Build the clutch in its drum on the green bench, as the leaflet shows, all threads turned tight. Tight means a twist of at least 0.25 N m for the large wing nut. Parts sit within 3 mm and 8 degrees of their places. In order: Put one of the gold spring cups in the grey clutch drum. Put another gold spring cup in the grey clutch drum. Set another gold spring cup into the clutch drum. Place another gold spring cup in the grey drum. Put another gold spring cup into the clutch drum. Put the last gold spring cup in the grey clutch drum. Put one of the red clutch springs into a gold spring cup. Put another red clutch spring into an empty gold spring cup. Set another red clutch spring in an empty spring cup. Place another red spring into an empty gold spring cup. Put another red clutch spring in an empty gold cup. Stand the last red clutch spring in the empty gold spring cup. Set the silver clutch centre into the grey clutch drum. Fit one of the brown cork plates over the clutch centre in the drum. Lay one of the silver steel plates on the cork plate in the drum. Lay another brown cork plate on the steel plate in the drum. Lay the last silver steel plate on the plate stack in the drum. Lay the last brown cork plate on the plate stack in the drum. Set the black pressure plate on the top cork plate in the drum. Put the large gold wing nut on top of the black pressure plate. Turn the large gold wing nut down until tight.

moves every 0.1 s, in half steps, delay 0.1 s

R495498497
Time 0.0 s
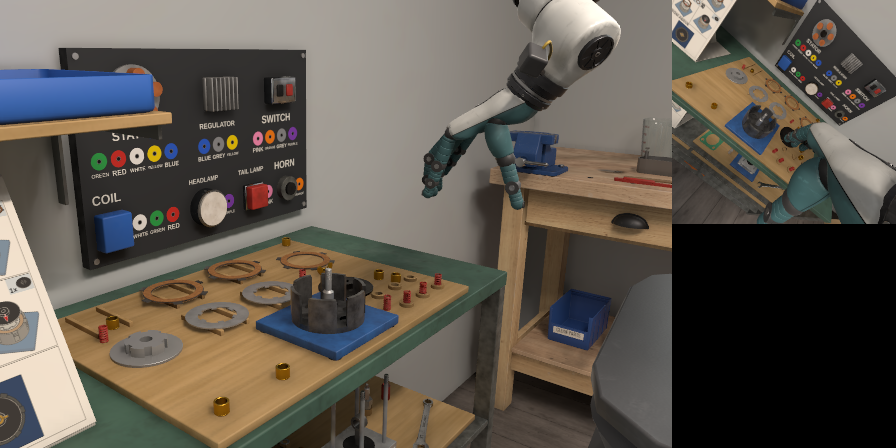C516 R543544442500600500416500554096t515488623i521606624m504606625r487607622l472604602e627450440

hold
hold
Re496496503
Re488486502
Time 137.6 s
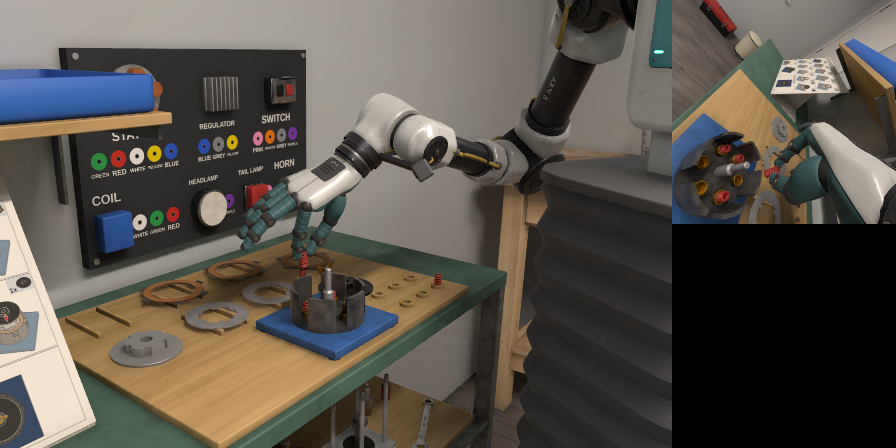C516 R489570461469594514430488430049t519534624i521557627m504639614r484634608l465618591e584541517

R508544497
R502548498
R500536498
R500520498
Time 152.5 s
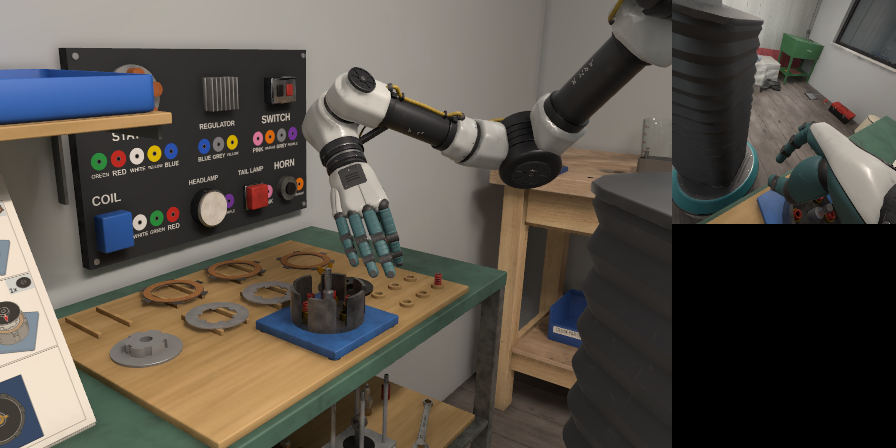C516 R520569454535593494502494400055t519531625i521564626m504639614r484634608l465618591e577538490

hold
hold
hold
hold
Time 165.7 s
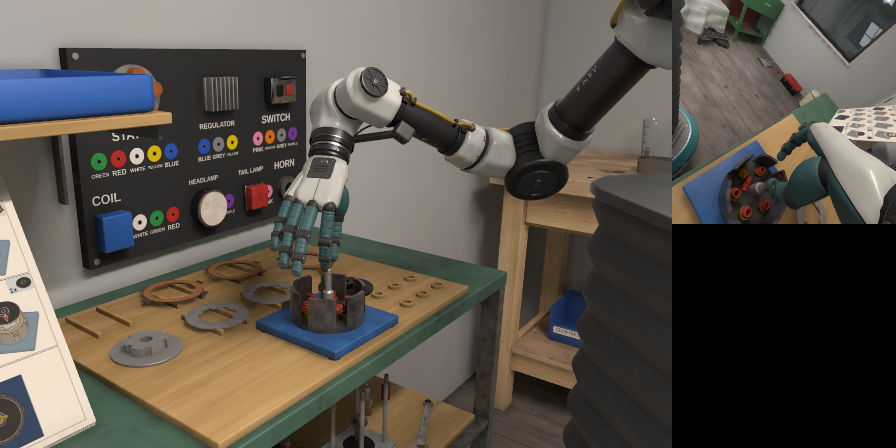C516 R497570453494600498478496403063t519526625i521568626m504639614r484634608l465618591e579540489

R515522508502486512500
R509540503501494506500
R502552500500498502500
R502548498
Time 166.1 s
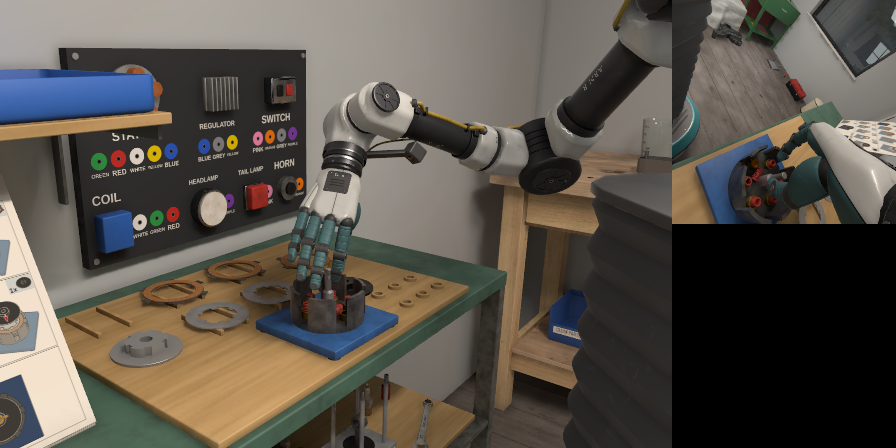C516 R499578455488599498485496401063t519526625i521568626m504639614r484634608l465618591e583541489

R500532498
R500514498
hold
R502496498
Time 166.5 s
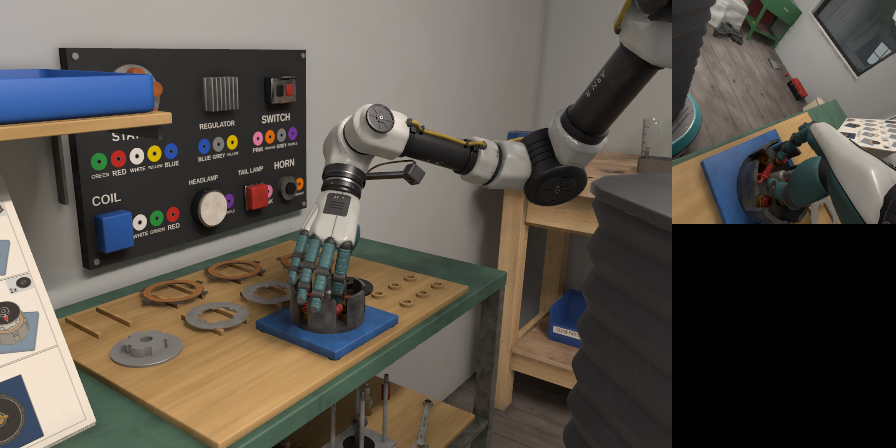C516 R499583455488599498485496401063t519526625i521568626m504639614r484634608l465618591e584543487

hold
R502500498
R500508498
R500516498502500502500
R500518498
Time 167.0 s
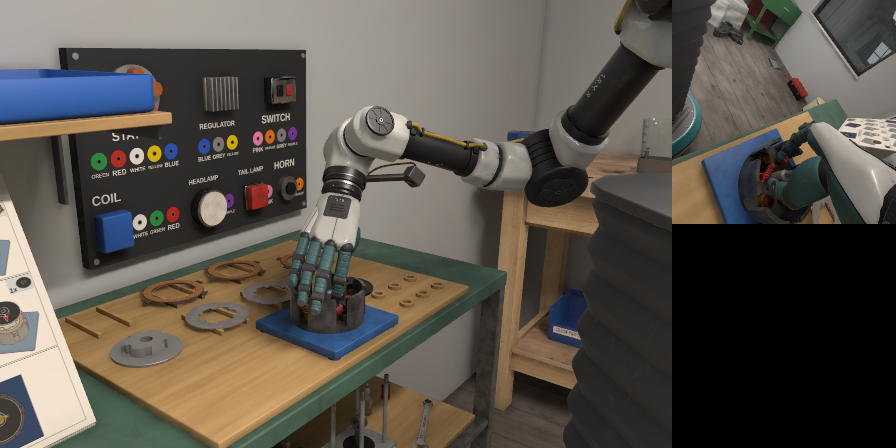C516 R499585455488599498485496401063t519526625i521568626m504639614r484634608l465618591e584544486

R500518498
R500514498
R502510498
R502504498
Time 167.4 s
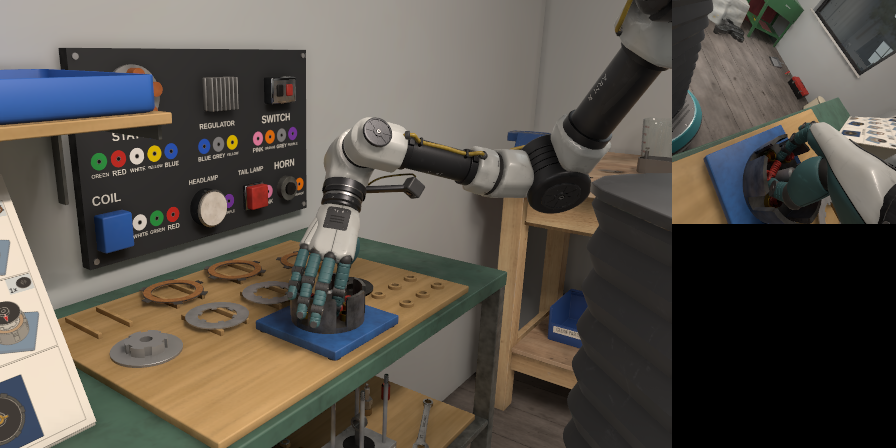C516 R499589455487599499485497401062t519526625i521568626m504639614r484634608l465618591e584546484

hold
hold
Ri500496500
Rt501508500
Rt500509500i500495500
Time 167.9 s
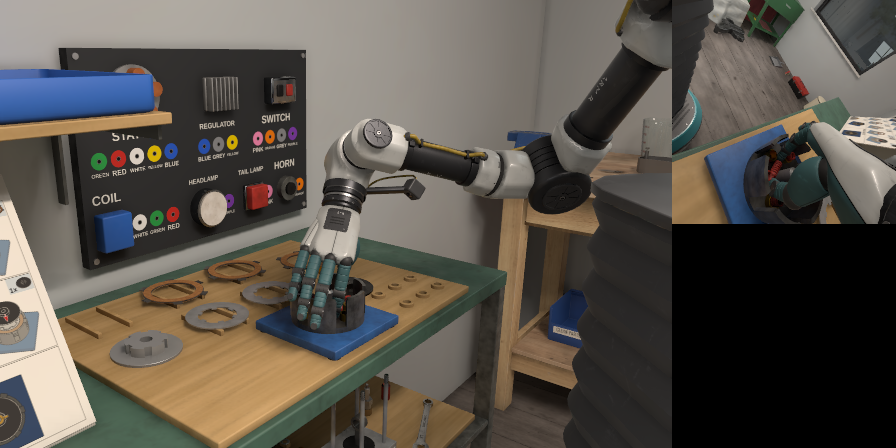C516 R499588455487599499485497401061t519526625i521565626m504639614r484634608l465618591e584546484

Rt500510500i500495500
Rt501512499i500494499
Rt502513497i500493498
Rt502508498
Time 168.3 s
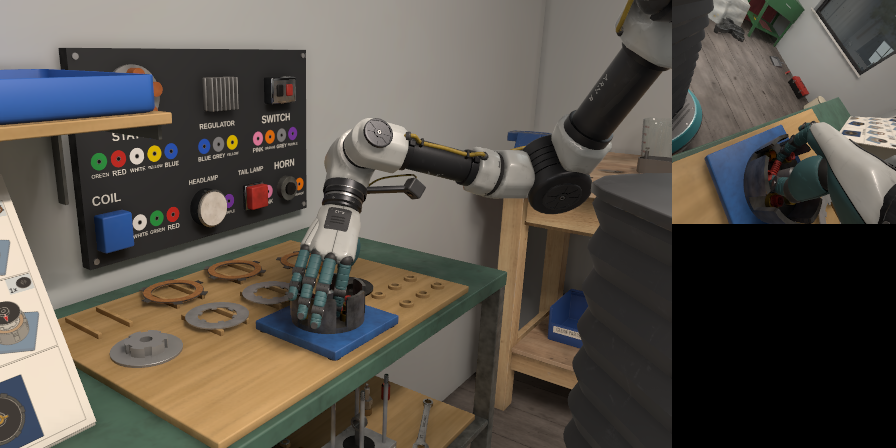C516 R499588455487599499485497401056t519531626i521566627m504639614r484634608l465618591e584546484

Rt502503498
Rt502500498
Rt502500498
Rt502502498
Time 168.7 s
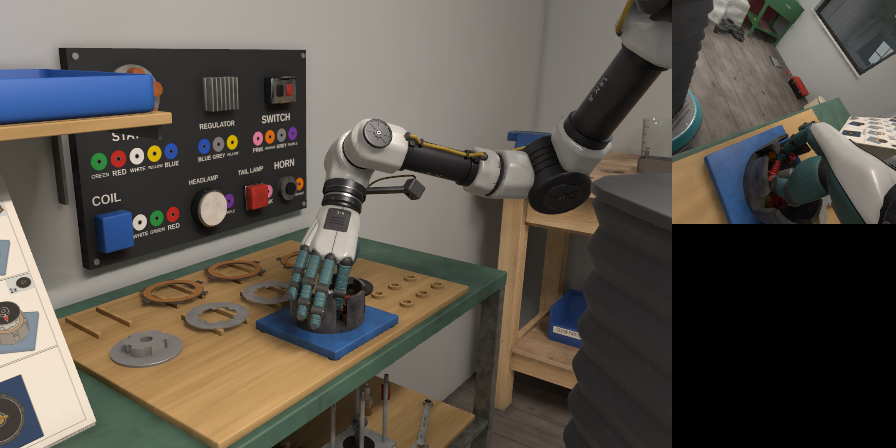C516 R499589455487599499485497401058t519528625i521564626m504639614r484634608l465618591e584546484

Rt502504498
Rt502507499
hold
R502494498
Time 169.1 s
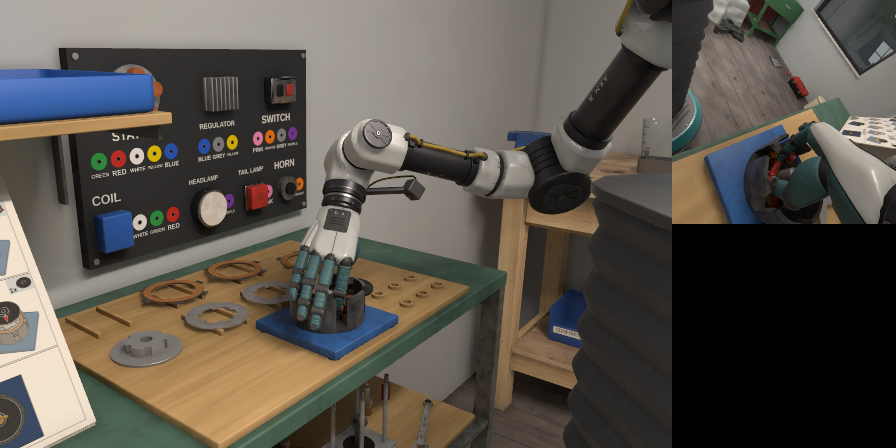C516 R499589455487599499485497401058t520528624i521564626m504639614r484634608l465618591e584546484

R502488498t499503501
R500480498t499508500
R502472498t498508500
R501468496
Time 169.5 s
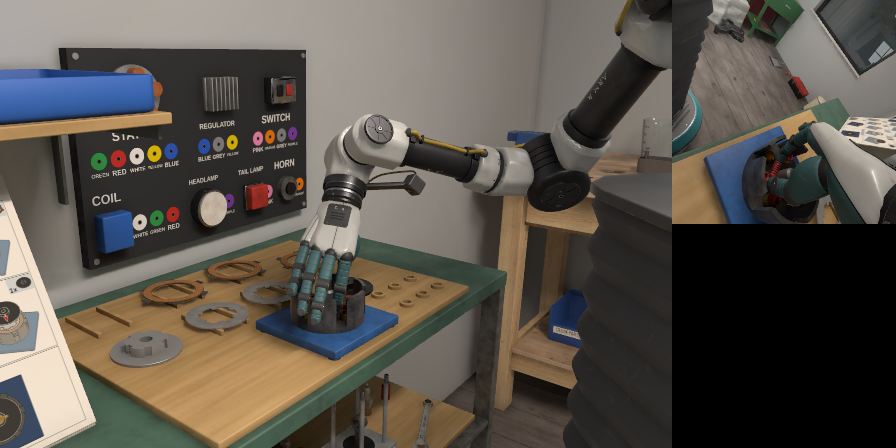C516 R499585455487599499485497401058t518529626i521564626m504639614r484634608l465618591e584545485

R502470498t500509499
R500478498t503509498
hold
hold
